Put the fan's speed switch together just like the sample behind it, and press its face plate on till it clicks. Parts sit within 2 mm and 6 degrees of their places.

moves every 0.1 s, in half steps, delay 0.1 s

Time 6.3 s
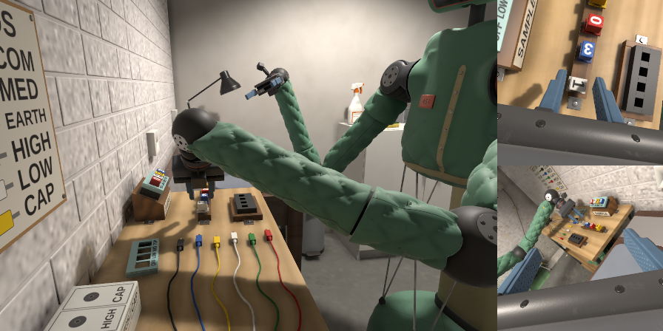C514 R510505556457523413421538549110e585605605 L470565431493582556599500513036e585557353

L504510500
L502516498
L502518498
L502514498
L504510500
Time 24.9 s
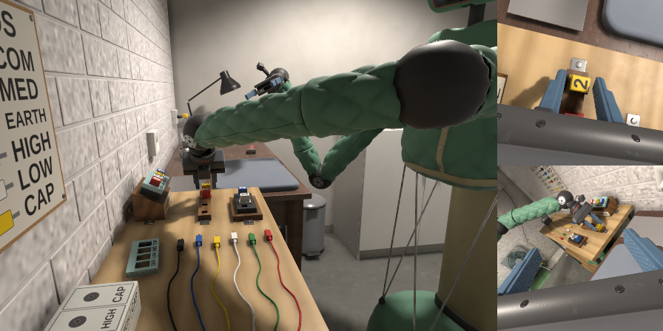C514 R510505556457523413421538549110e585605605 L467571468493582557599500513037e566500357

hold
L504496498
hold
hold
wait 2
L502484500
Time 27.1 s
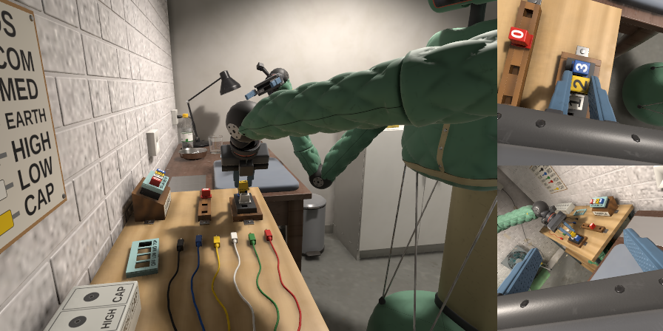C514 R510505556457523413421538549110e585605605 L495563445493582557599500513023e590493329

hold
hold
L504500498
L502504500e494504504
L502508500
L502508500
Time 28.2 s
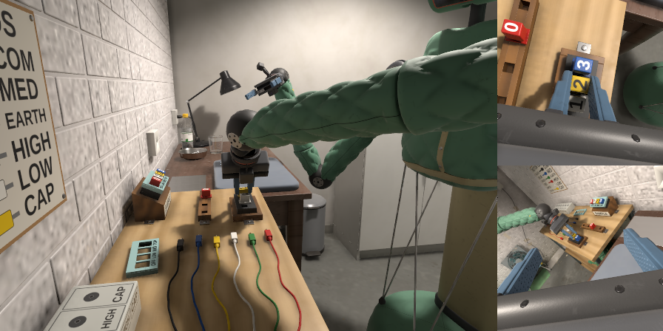C514 R510505556457523413421538549110e585605605 L495568446493582557599500513023e590495330

hold
L502500500
hold
hold
L502498500500500500514
hold
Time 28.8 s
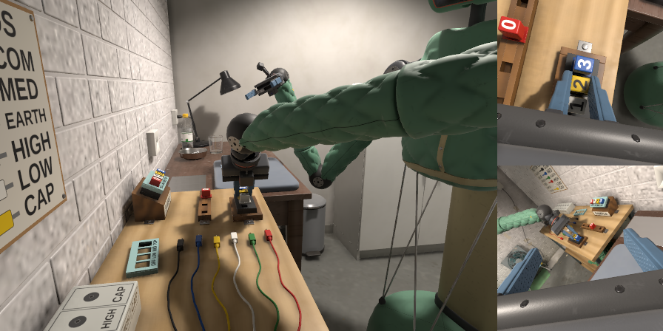C514 R510505556457523413421538549110e585605605 L495569446493582557599500513023e590496330

hold
hold
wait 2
L502486498
L502474498
L498462500
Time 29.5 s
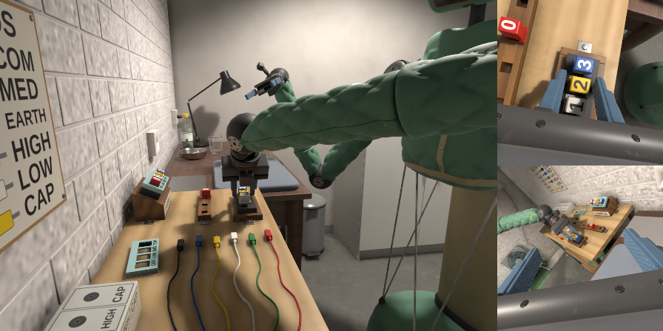C514 R510505556457523413421538549110e585605605 L495568446493582557599500513037e590495330

L490460505
L471472512
L447488520e451504544
L422496530e438510559
L408500535e429518572
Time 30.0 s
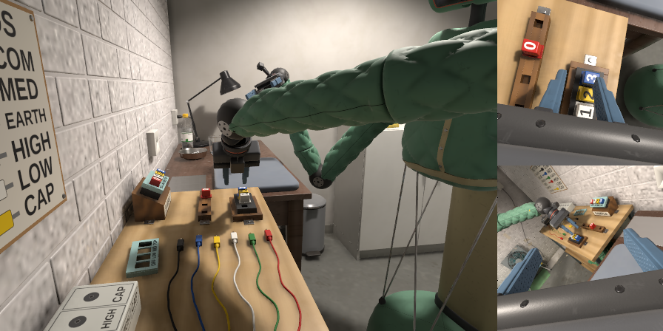C514 R510504556457523413421538549110e585606605 L486561449493582557599499513037e582493338

L420508532
L440510523
L467510511
L488508503
L498502500
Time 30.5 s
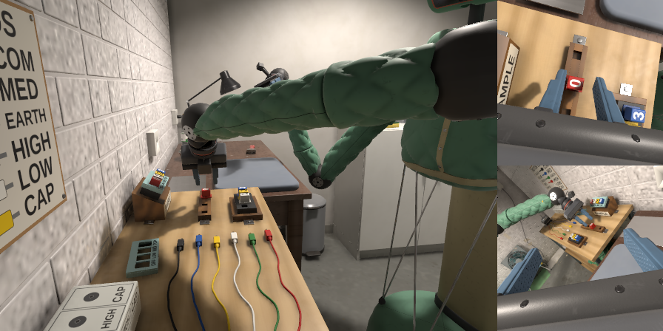C514 R510505556457523413421538549110e585605605 L469564456493582557599499513037e572497348

hold
hold
L502498500
hold
L504504498
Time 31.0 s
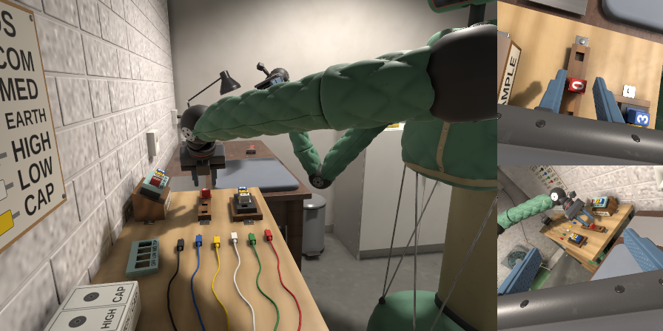C514 R510505556457523413421538549110e585605605 L469565456493582557599500513037e572497349

L504510498
L504516498
L502518498
L502516498
L502512500
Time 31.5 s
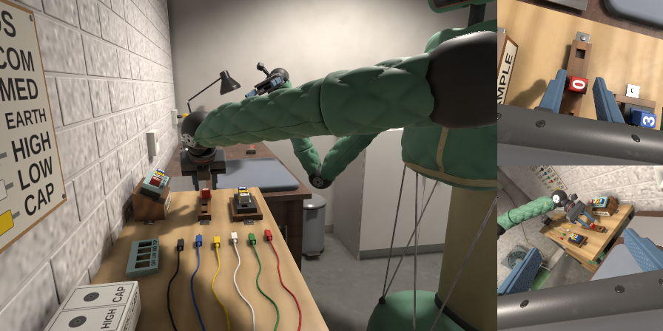C514 R510505556457523413421538549110e585605605 L469569456493582557599500513037e572499349

L502506500
L504502498
hold
L502498498500500500463
hold
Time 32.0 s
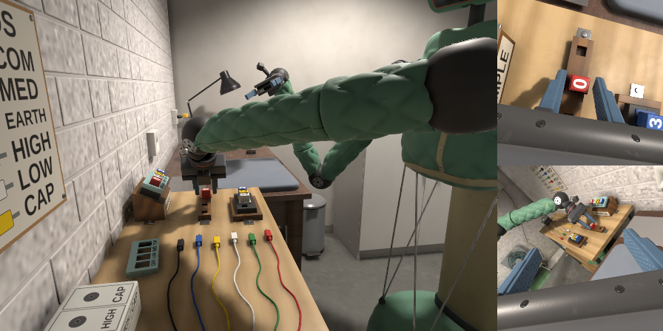C514 R510505556457523413421538549110e585605605 L469571456493582557599500513037e572500349

hold
hold
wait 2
L504484500
L504468498
L506448496
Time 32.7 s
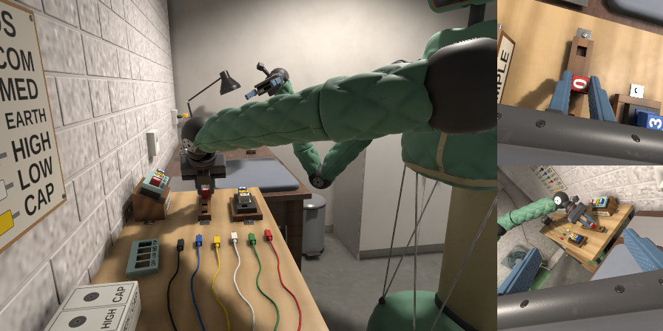C514 R510505556457523413421538549110e585605605 L469569456493582557599500513023e572499349

L512436493e500472500
L530440478
L553458460
L576480438
L591492427
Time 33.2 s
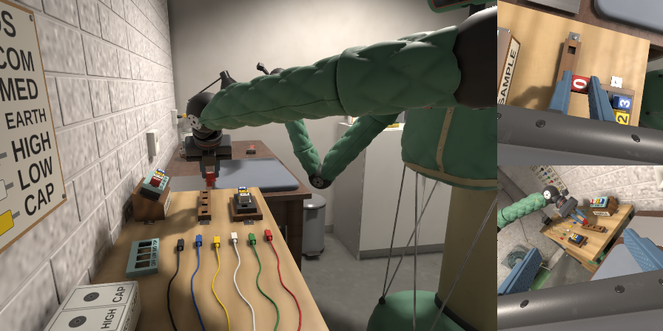C514 R510505556457523413421538549110e585605605 L477557450492582557599500513023e582491338

L593498427e571502434
L582502438
L557514456
L532528476
L515528489
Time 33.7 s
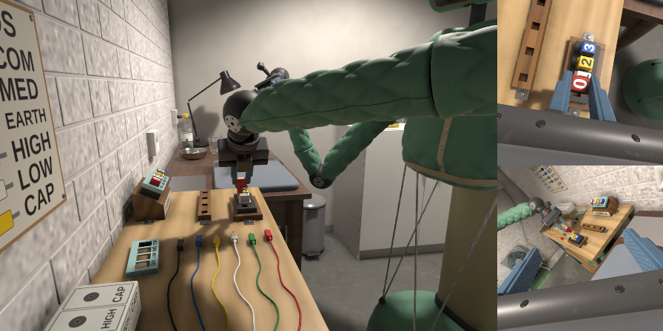C514 R510504556457523413421538549110e586605605 L496558434493582557599500513023e597491324

L506520498
L502508498
hold
hold
L504498500
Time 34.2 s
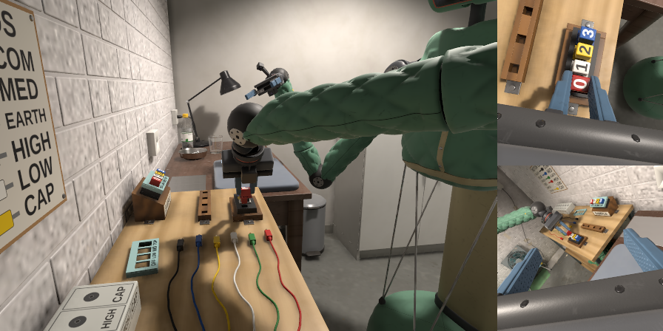C514 R510505556457523413421538549110e586605605 L497563432493582557599500513023e598494323

hold
hold
L502500498
L502504498
L502508500
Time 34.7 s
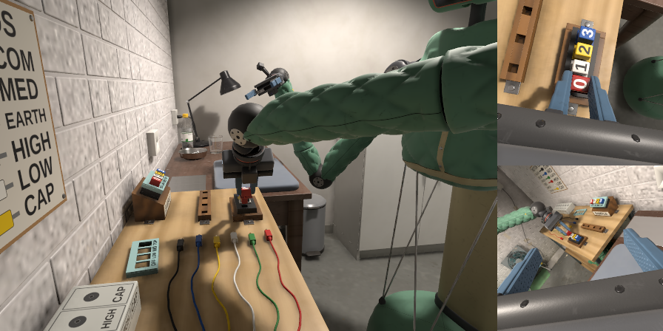C514 R510505556457523413421538549110e586605605 L497563432493582557599500513023e598494323

L502510500
L502512500
L502512500
L502514500
L502512500
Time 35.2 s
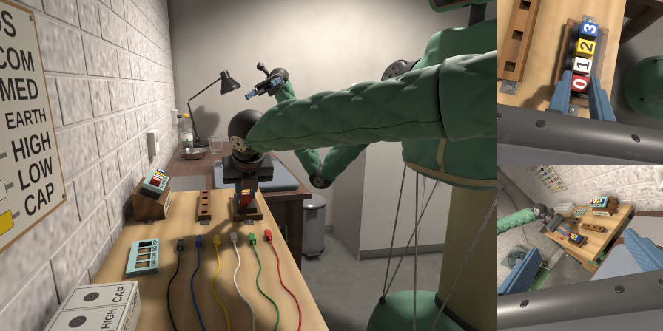C514 R510505556457523413421538549110e586605605 L497567432493582557599500513023e598496323

L502508500
L502504500
hold
hold
L502500500500500500514
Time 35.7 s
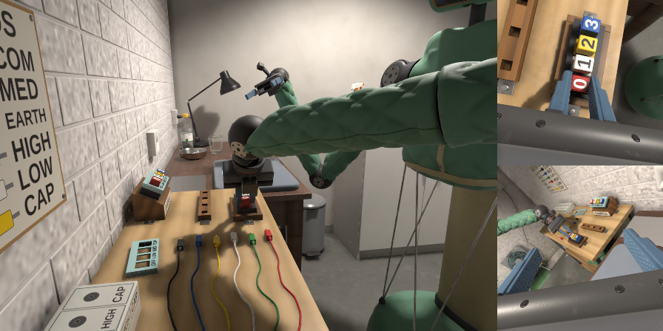C514 R510504556457523413421538549110e586605605 L497569432493582557599500513023e598497324

hold
hold
L502496500
Le492498507
hold
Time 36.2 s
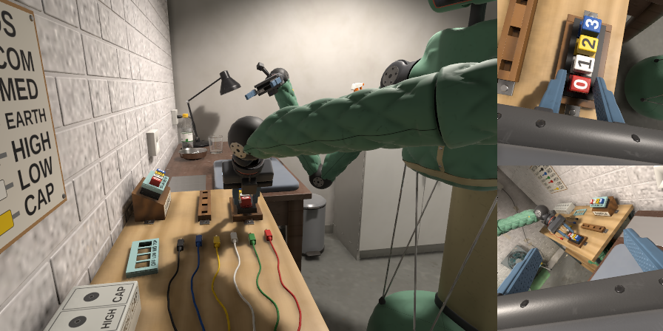C514 R510505556457523413421538549110e585605605 L497569433493582557599500513037e597497324

hold
hold
L502486500
L502472498500500500526
L500458494
L493454488
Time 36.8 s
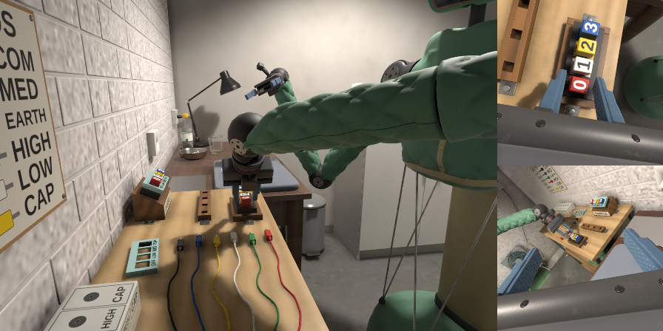C514 R510505556457523413421538549110e585606605 L497566432493582557599499513039e598494323

L476466474500498502500
L456482455500496500500
L437494435500496500500e481512513
L424498420500494500500e479512516
L419496416502494500500e473518520
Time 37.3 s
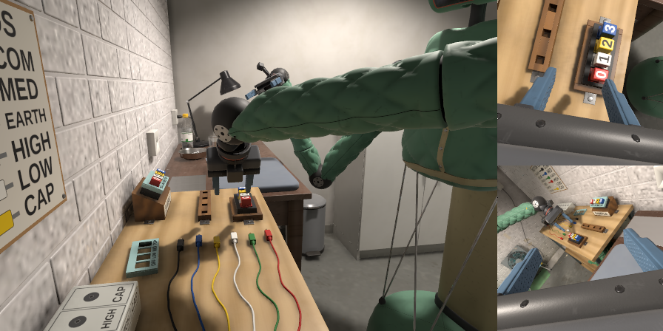C514 R510505556457523413421538549110e585605605 L485560421491582557599500515063e596494325

L419498414500494502500e466526525
L419504414500494502500e462524529
L419514414500494502500
L422524418500494502500
L424530422500492500500
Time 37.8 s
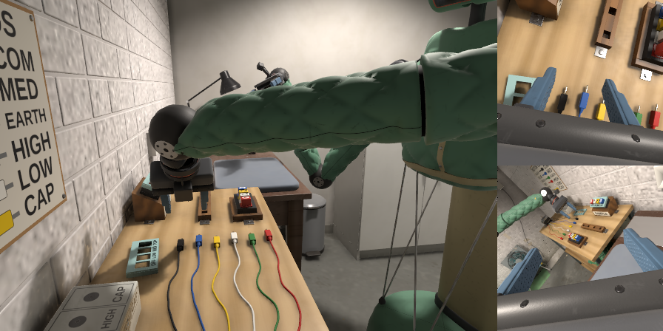C514 R510505556457523413421538549110e586605605 L462562398488581557598500521063e588500331

L435534431
L452530449498496502500
L474522472
L491510487
L500504496500498500500
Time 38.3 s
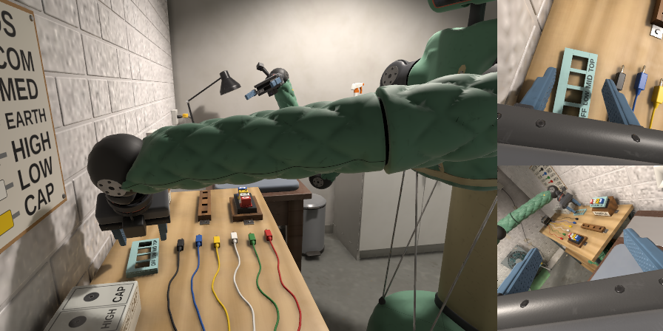C514 R510505556457523413421538549110e586605605 L448570384486581557597500524063e581506338

hold
hold
hold
L504504500
L506512498
L506518498500498500500
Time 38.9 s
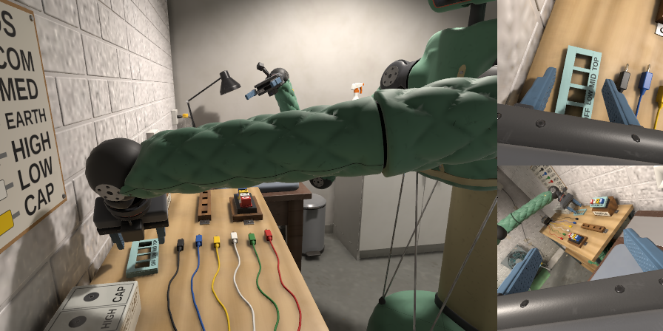C514 R510505556457523413421538549110e586605605 L448572384486581556597500525063e581506339

L504518498
L502516500
L502510500
L502506500
L504502500
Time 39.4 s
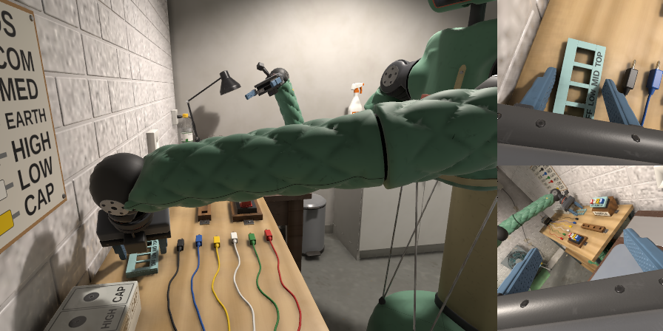C514 R510505556457523413421538549110e586605605 L448577384485581556597500526063e581509339

L504500500
hold
L502498498500500500460
L502496500500500500460e483502517
L502496500500500502460
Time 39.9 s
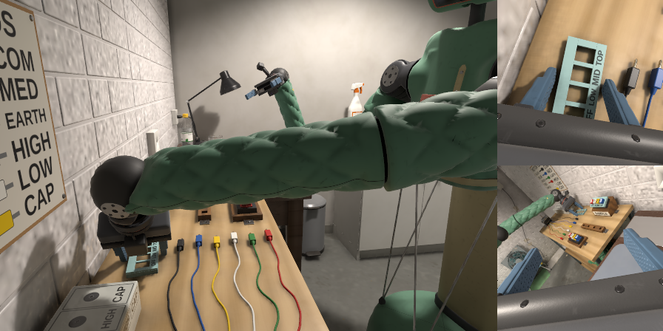C514 R510505556457523413421538549110e586605605 L448578384485581556597500526057e581509339

L504496500500500502490
L504498498500500500490
L502496500500500500490
hold
hold
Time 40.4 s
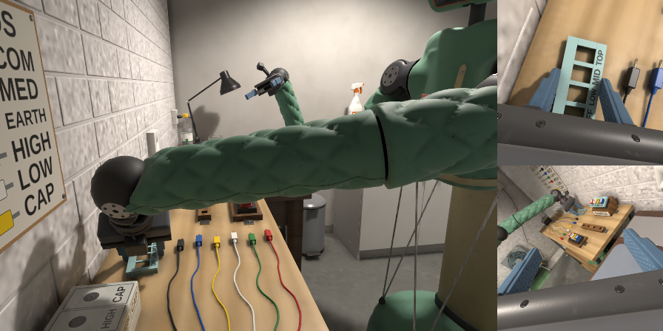C514 R510505556457523413421538549110e586605605 L449577384485581556597500526052e581509339

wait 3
L502484498
L504468500
L508448505
L515436517
L533438538500502500500
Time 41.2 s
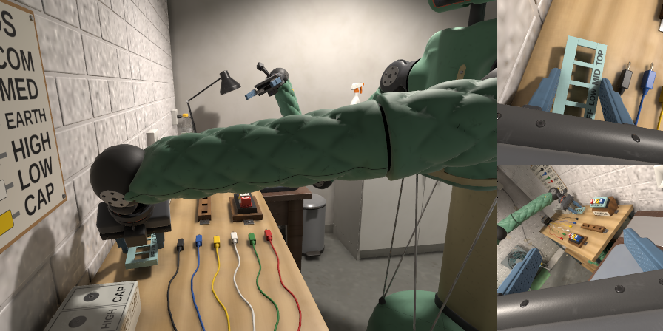C514 R510505556457523413421538549110e586605605 L449570385485581556597500526052e583504336

L551454560500504500500
Re496500496 L568476581500506500500e519484483
L577490592502508500500e515490485
L580496598502508500500
L579498596500506498500
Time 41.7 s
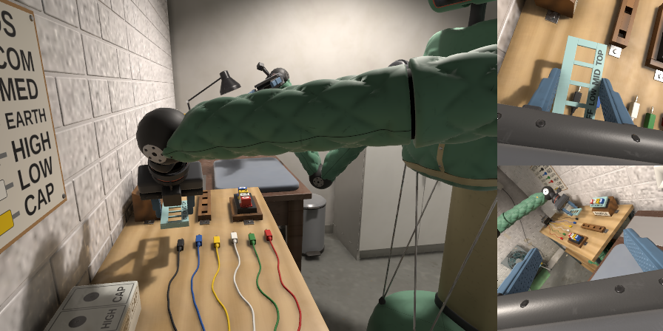C514 R510504556457523413421538549110e586605605 L463562402487581556598501522052e590498330

L580498598500506498500
Re496500498 L580496598502508500500e500494500
L579498596502508500500
L579498594500506500500
L566504579500506500500
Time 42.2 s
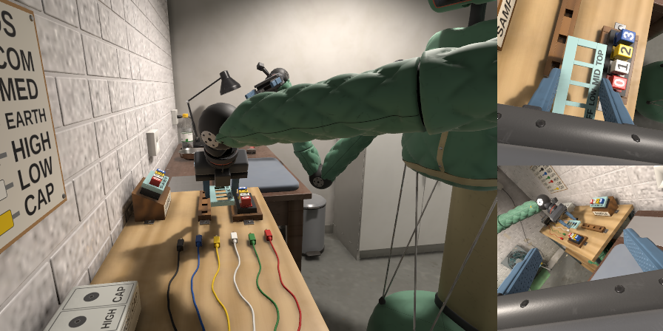C514 R510505556457523413421538549110e586605605 L485562429491581557599500516052e593495327

L549508559
L529514536
L513512513502502500500e489510509
L506508502
L504500498500500500500
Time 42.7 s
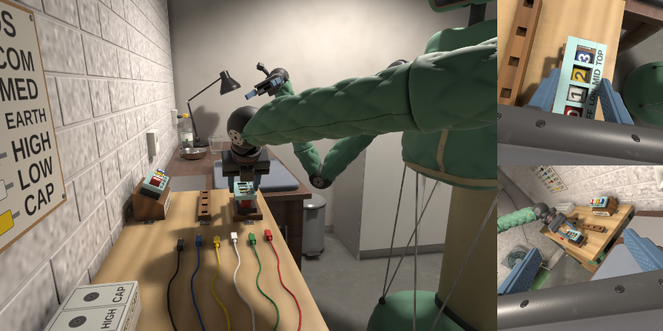C514 R510505556457523413421538549110e586605605 L496566443493581558599500513052e592494328

hold
L502496500
hold
L502498498
L502500496
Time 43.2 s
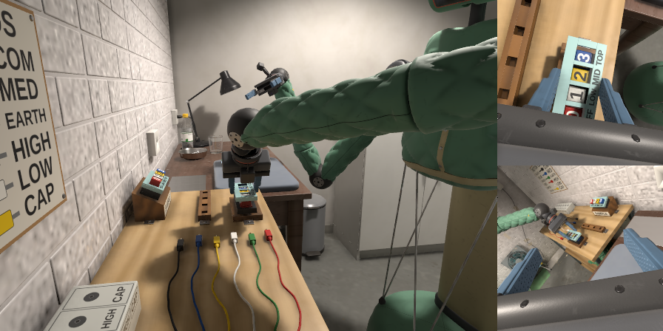C514 R510505556457523413421538549110e586605605 L496566443493581558599500513052e592494328

L502502496500498500500
L502502498
L504502500
L504502500
L502502498
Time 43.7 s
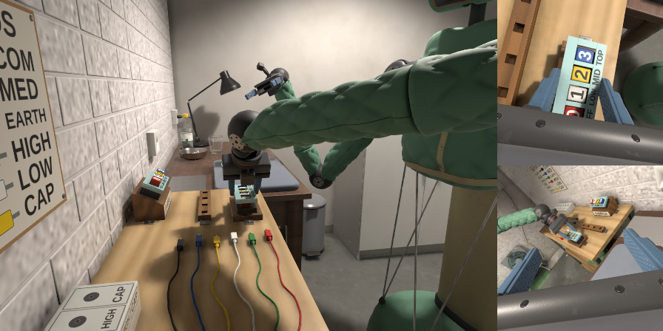C514 R510505556457523413421538549110e586605605 L496567442492581557599500514052e592495328

L502504498
L502508500
L502508500
hold
L504500500
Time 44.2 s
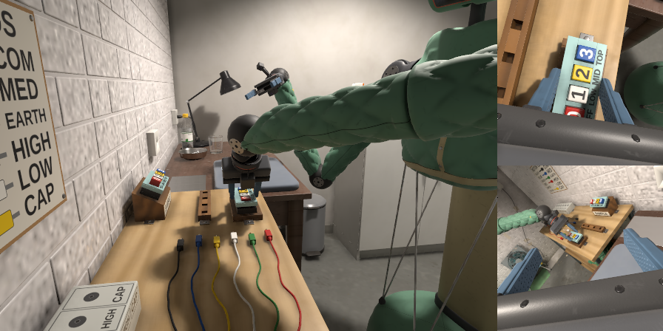C514 R510505556457523413421538549110e586605605 L496569442492581557599500514052e592496328

hold
hold
L502498498498500504500
L504500500496500506500
L504500500
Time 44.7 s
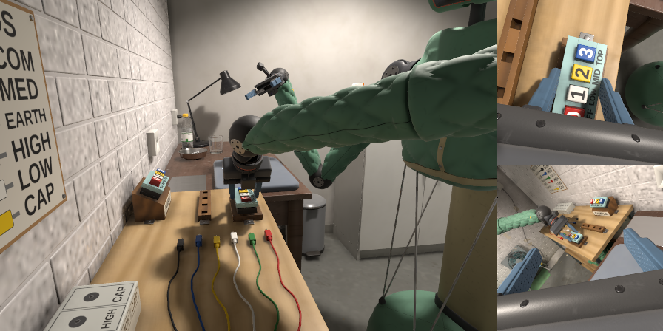C514 R510505556457523413421538549110e586605605 L496570442491582557599502514052e592496328

L502502498
hold
L500500496
L500500496
L502500498502500498500
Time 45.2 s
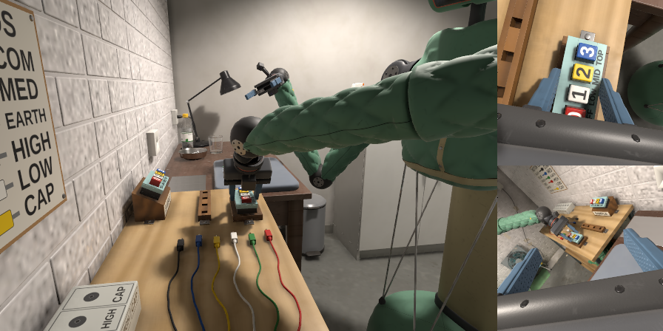C514 R510505556457523413421538549110e586605605 L496571442490582556599502513052e592496328

L502502500502500496500
L502504500502500498500
L502508502502500500500
L502514502
L502522504
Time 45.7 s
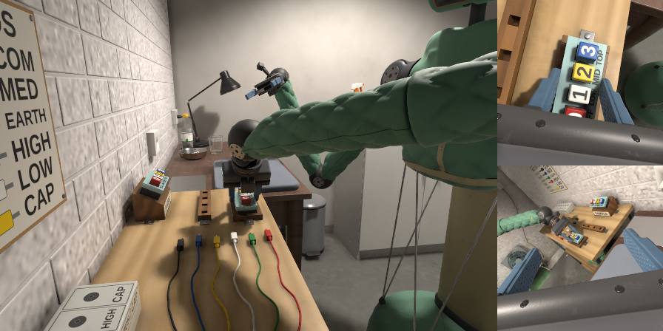C514 R510504556457523413421538549110e586605605 L496572442492581558599500513052e592498328

L502528504
L502532504
L502534506
hold
L502532504
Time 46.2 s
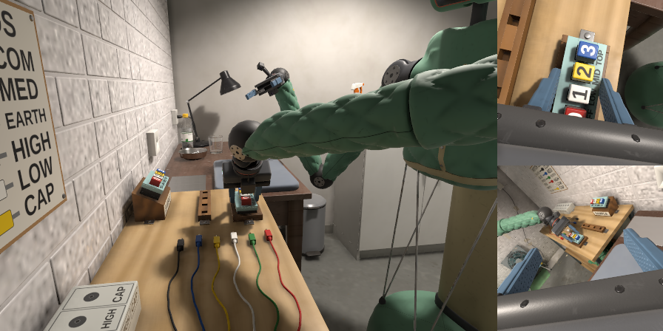C514 R510504556457523413421538549110e586605605 L496572442492581558599500513052e592499328

L502522504
L502512502
L502502502498500500500
L502494500e492494505
L502490500e492494507
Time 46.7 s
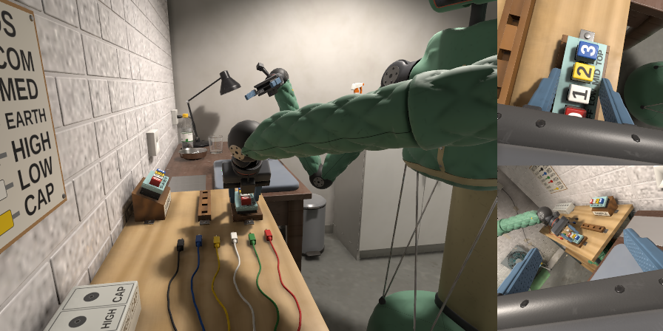C514 R510505556457523413421538549110e586606605 L496572442493581558599499513052e592499328

Le492494507
L502490500
hold
hold
hold
